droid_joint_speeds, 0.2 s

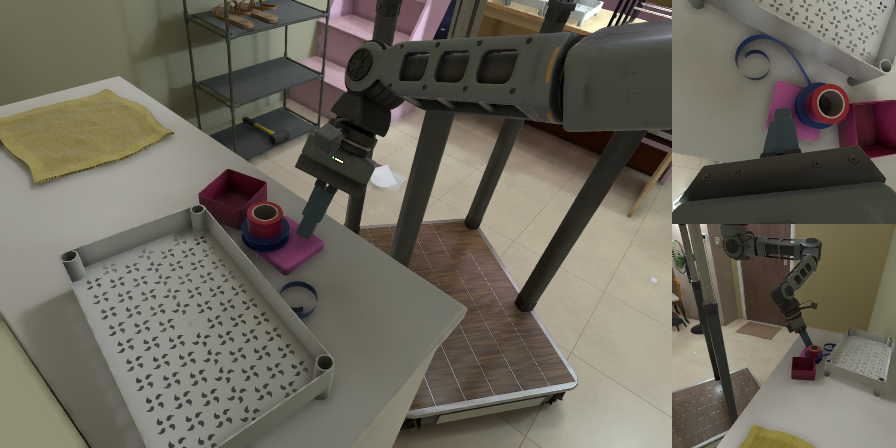R joints 41 90 112 109 -50 -76 47, 382 -580 40, 30 -42 -85, -50 -83 23, 0. Torso joints 318. Camera 828 -677 456, -72 22 -66, 21 97 10

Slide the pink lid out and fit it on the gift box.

[0.07, -0.06, 0.01, -0.17, 0.01, 0.06, 0.07, 1.00, 0.000]
